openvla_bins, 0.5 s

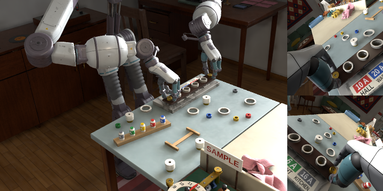R 119 4 1610, 6 86 50, 81 25 -53, 17, tips 22 32 153, 23 84 155, 8 54 93. L 342 -112 1785, 5 86 51, -56 -39 73, 15, tips 21 -32 153, 23 -82 154, 9 -54 92. Base. Camera 1673, -6 -86 -51

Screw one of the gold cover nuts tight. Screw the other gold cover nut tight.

130 128 129 121 14 63 37 128 128 128 128 128 128 128 128 128 129 128 129 121 24 67 34 128 128 128 128 128 128 128 128 128 128 128 128
